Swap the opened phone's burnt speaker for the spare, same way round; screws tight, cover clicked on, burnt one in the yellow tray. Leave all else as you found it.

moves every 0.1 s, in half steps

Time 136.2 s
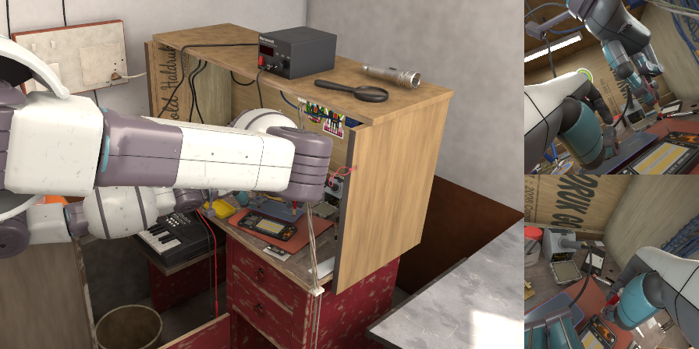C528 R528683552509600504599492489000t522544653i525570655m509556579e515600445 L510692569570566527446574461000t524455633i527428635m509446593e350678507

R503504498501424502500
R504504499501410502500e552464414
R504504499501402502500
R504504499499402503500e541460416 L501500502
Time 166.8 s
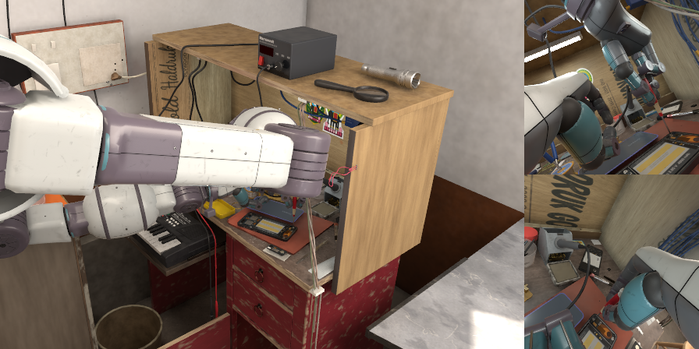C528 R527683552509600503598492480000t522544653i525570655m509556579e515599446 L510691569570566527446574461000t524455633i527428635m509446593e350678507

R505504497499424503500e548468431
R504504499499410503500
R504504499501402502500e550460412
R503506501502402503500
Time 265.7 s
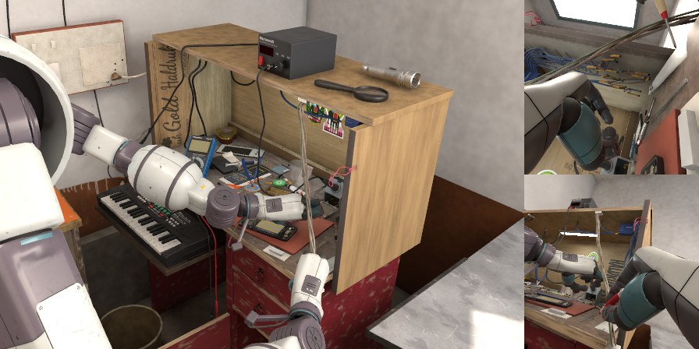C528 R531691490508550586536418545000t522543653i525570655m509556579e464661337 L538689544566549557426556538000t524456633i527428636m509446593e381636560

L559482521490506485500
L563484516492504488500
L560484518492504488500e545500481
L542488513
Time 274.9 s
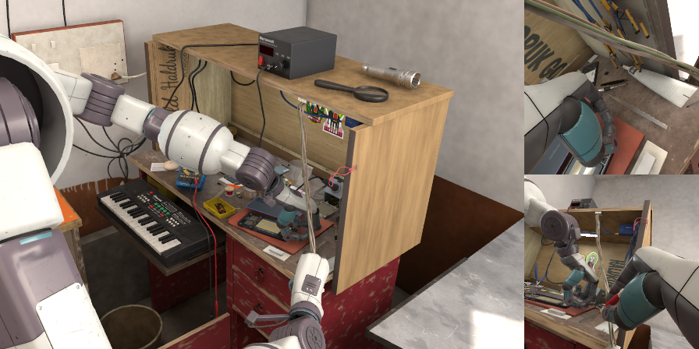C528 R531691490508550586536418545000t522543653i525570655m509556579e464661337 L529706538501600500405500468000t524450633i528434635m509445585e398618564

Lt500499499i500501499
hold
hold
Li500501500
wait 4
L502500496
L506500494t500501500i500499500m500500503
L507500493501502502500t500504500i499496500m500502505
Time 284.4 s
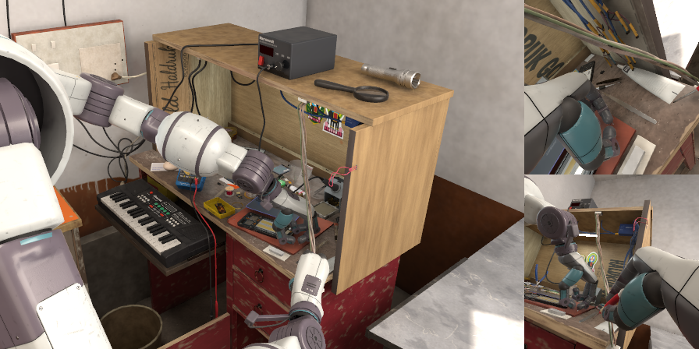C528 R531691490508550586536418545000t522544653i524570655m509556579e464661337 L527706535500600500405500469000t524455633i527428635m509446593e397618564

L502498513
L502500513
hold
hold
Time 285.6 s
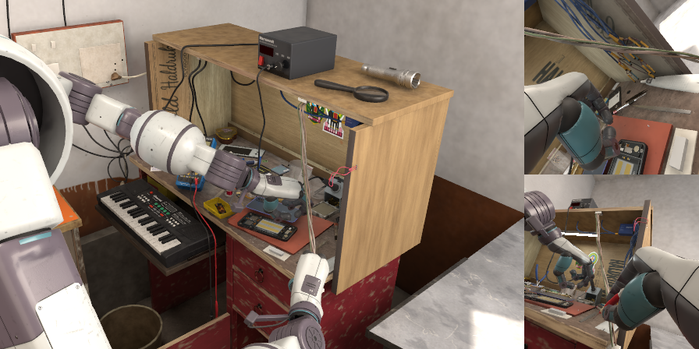C528 R531691490508550586536418545000t522544653i524571655m509556579e464661337 L525692545532590530407536492000t524455633i527428635m509446593e381620570

L519474504539520465500e466546484
L523478502538518463500e470554476
L528480506536518464500
L541478512534518468500
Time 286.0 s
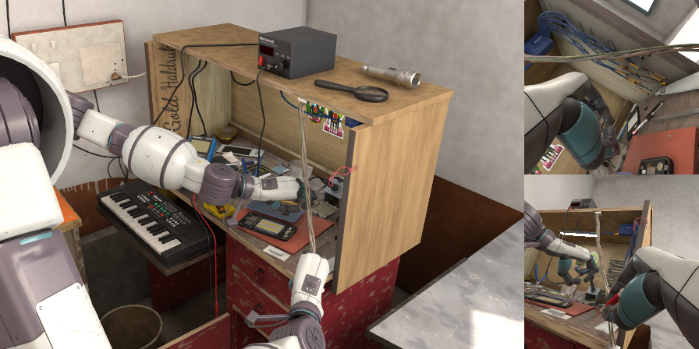C528 R531690490508550586536418545000t522544653i524571655m509556579e464661337 L531685547556569545419557515000t524455633i527428635m509446593e376629566

L557478518532516472500
L569484517527514475500e532538460
L571494511522512479500e544534457
L572512501518508484500e555532452
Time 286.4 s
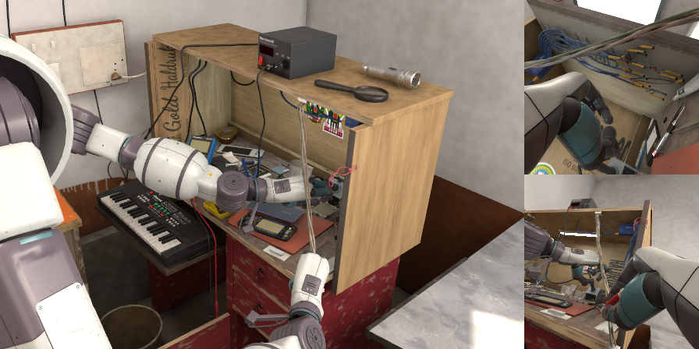C528 R531691490508550586536418545000t522544653i524571655m509556579e464661338 L546682550570550550431564533000t524455633i527428635m509446593e381636559

L568524491511506488500e560528454
L544518491e543516467
L518506495
L500498500502500499500
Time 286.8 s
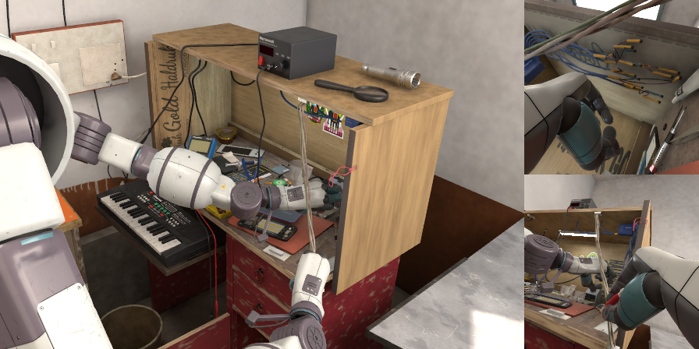C528 R531690490508550586536418545000t522544653i524571655m509556579e464661338 L554684549573546550434566536000t524455633i527428635m509446593e389640553

Rt501509497
L500502500
L499500498498500501500
L475504495494498506500
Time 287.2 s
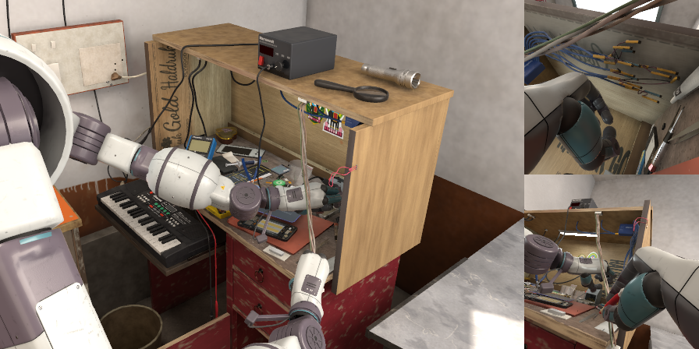C528 R531691490508550586536418545000t522544653i524570655m509556579e464661338 L553685549573546550434566536000t524455633i527428635m509446593e389640552

L446508490489494509500
L430508488483492514500e446494530
L434508486479492516500e454480535
L444510487474490522500e470466538
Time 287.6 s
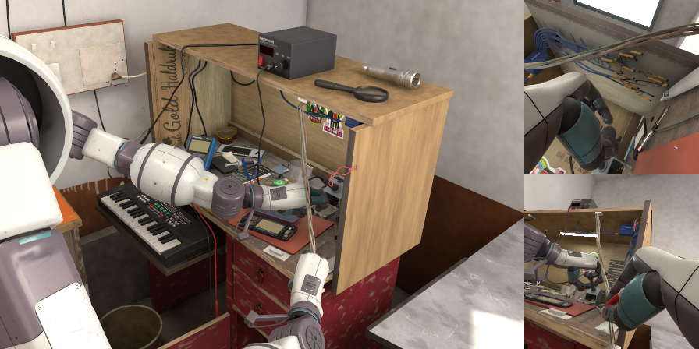C528 R531690490508550586536418545000t522544653i524570655m509556579e464661337 L539687546565559547426562524000t524455633i527428635m509446593e379639558

L452516486467486526500e487458539
L460520483463484531500
L465522482461484532500
L476520485462486534500
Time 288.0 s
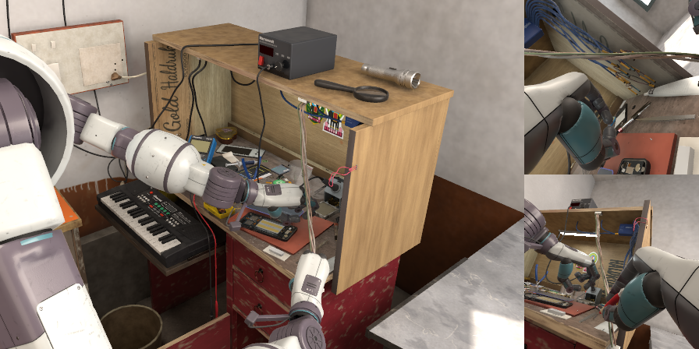C528 R531690490508550586536418545000t522544653i524570655m509556579e464661337 L530692542546582535413549501000t524455633i527428635m509446593e378631564

L486522485462486534500
L495522484463484531500e545452514
L497524485463484531500
L500528488463484531500
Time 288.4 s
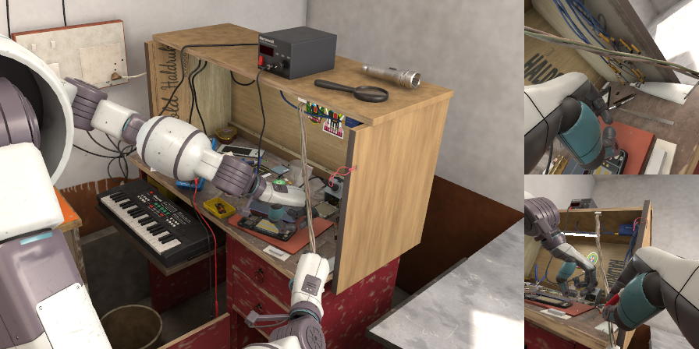C528 R531691490508550586536418545000t522544653i524570655m509556579e464661338 L527698538524596516405526482000t524455633i527428635m509446593e385622567

L500532493461486532500
L503532498461486532500
L506528506465486530500
L504520502477490520500
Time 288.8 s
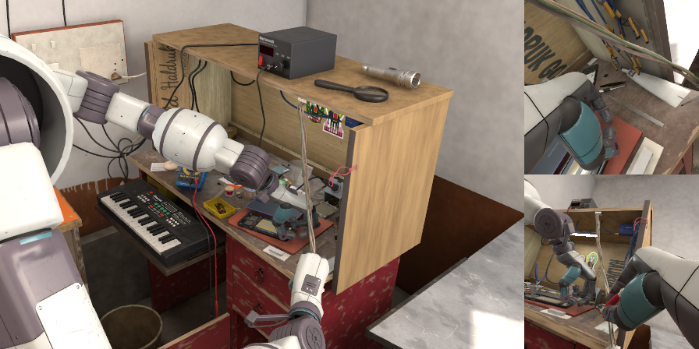C528 R531691490508550586536418545000t522544653i524570655m509556579e464661337 L527705537502600493405500469000t524455633i527428635m509446593e394617566

L501508502
hold
hold
hold
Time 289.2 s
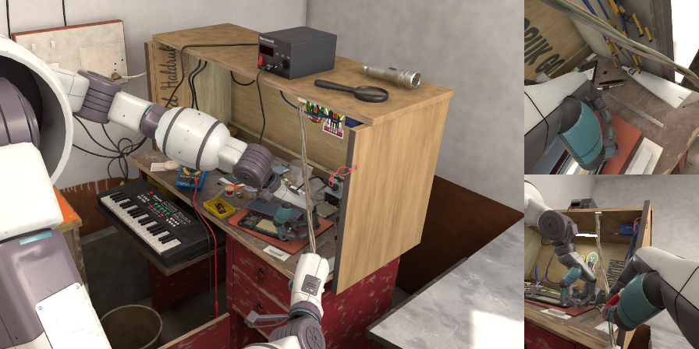C528 R531690490508550586536418545000t522544653i524570655m509556579e464661337 L527705537501600491405498468000t524455633i527428635m509446593e396617566

L503502493
L507504488
L509506485
L507506488e511500495
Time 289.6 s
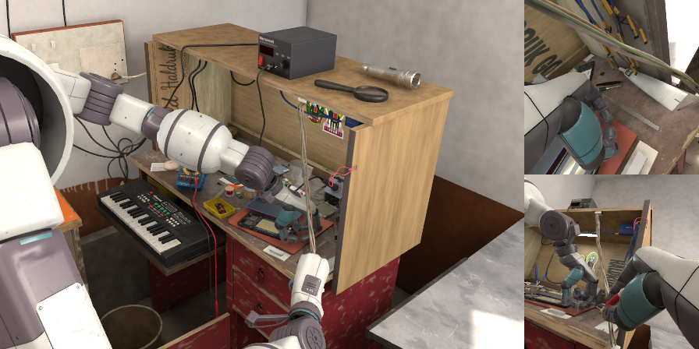C528 R531691490508550586536418545000t522544653i524570655m509556579e464661337 L528706535501600491405498468000t524455633i527428635m509446593e397618565

Rt500509497 L503506493
L502506499
hold
hold
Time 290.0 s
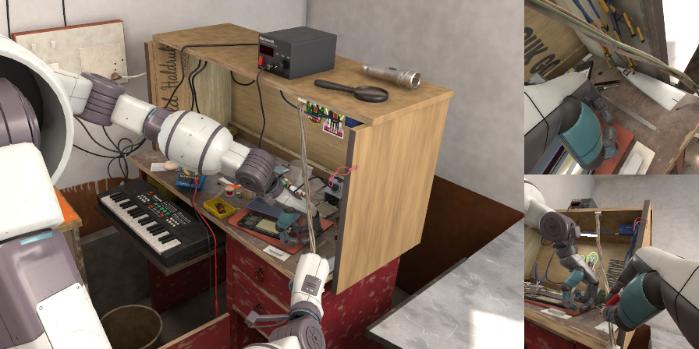C528 R531691490508550586536418545000t521544652i524570655m509556579e464661337 L529707534501600491405498468000t524455633i527428635m509446593e398618564

hold
L500502500
hold
L500504500
hold
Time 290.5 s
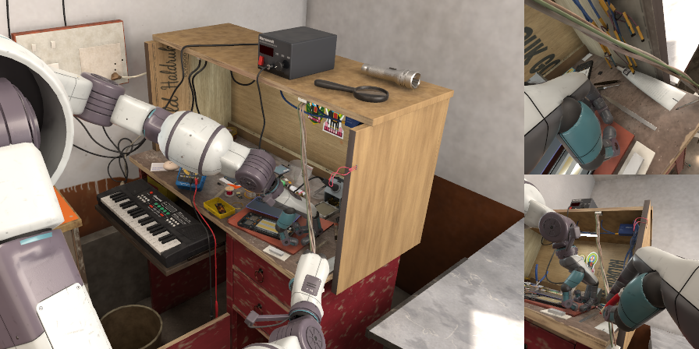C528 R531691490508550586536418545000t521544652i524570655m509556579e464661337 L529708534501600491405498468000t524455633i527428635m509446593e398618564

L500502500
hold
hold
hold
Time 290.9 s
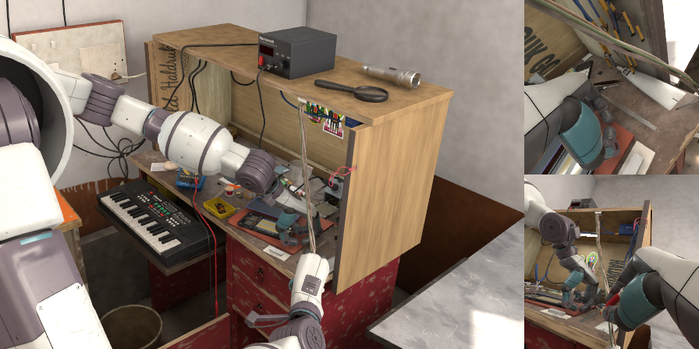C528 R531691490508550586536418545000t521544652i524570655m509556579e464661337 L529708534501600491405498468000t524455633i527428635m509446593e398618564

hold
hold
hold
Li500500501
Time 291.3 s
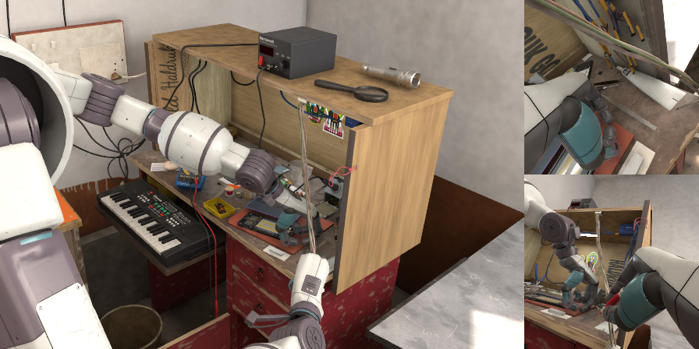C528 R531691490508550586536418545000t521544652i524570655m509556579e464661337 L529708534501600491405498468000t524455633i527428635m509446593e398618564

hold
hold
hold
hold
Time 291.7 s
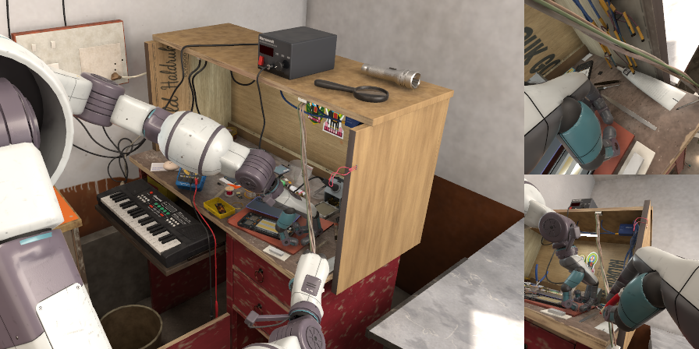C528 R531691490508550586536418545000t521544652i524570655m509556579e464661337 L529708534501600491405498468000t524455633i527428636m509446593e398618564

hold
L499502498509500499500
L499504498515500497500
Rt502508498 L499504496513500498500
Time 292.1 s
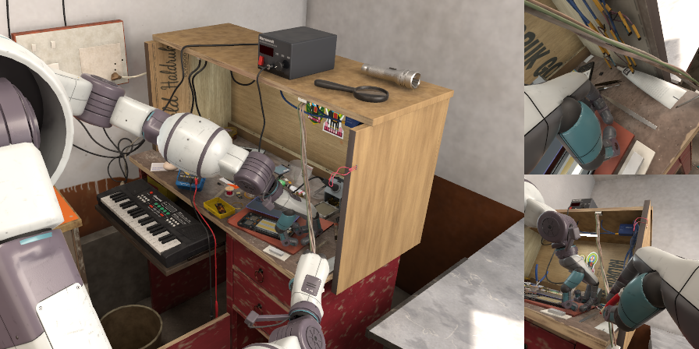C528 R531691490508550586536418545000t521544652i524570655m509556579e464661337 L529708534502600497405501468000t524455633i527429635m509446593e398619564

hold
hold
L500504500
hold
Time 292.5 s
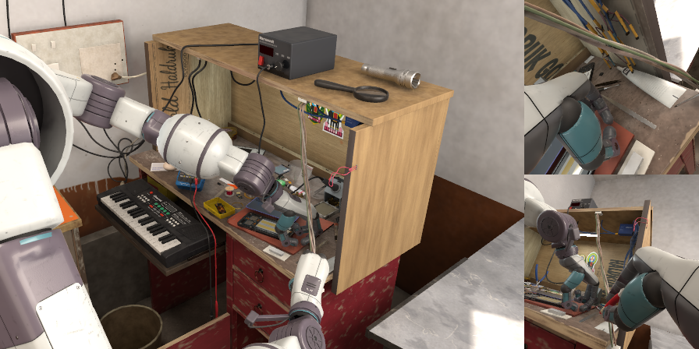C528 R531691490508550586536418545000t521543653i524570655m509556579e464661337 L529708534502600499405502468000t524455633i527429635m509446593e398619564

hold
hold
hold
hold
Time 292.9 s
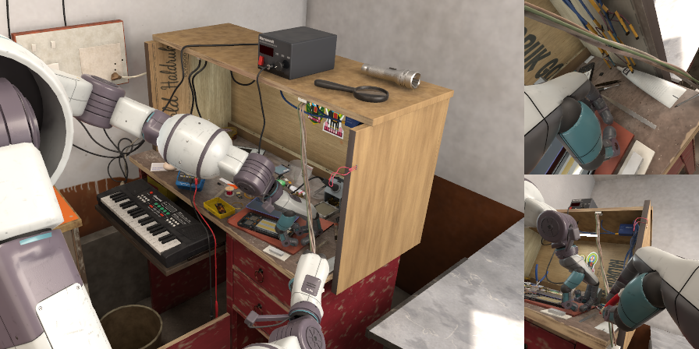C528 R531691490508550586536418545000t521543653i524570655m509556579e464661337 L529708534502600499405502468000t524455633i527429635m509446593e398619564

hold
hold
Li499499501
hold
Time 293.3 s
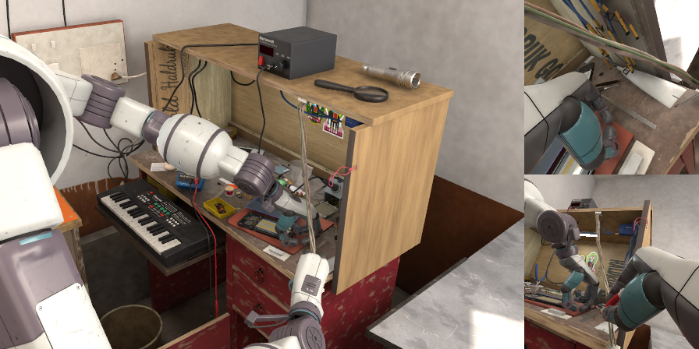C528 R531691490508550586536418545000t521543653i524570655m509556579e464661337 L529708534502600499405502468000t524455633i527429635m509446593e398619564

hold
L498504501493500497500
L498506501488500493500
L498506501490500492500
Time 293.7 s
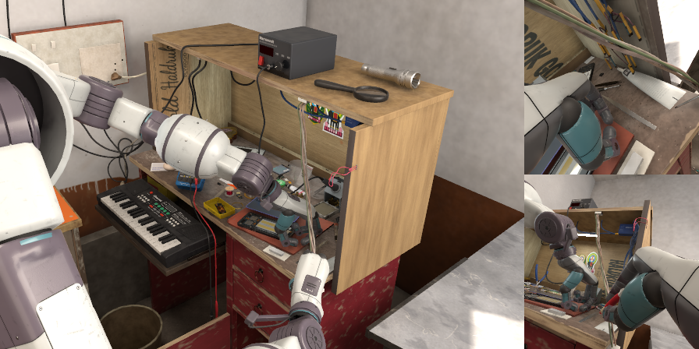C528 R531691490508550586536418545000t521543653i524570655m509556579e464661337 L529708534505600494405503468000t524455633i527428635m509446593e396620564

hold
Li499499501
Lt500501501
hold
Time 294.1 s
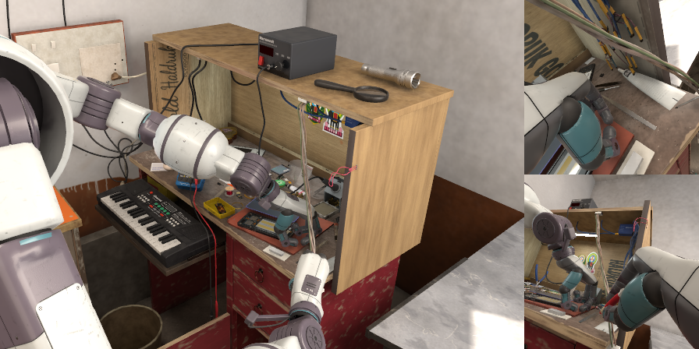C528 R531691490508550586536418545000t521543653i524570655m509556579e464661337 L529708534506600493405504468000t524455633i527428635m509446593e395620564

Lt501501501
hold
hold
hold
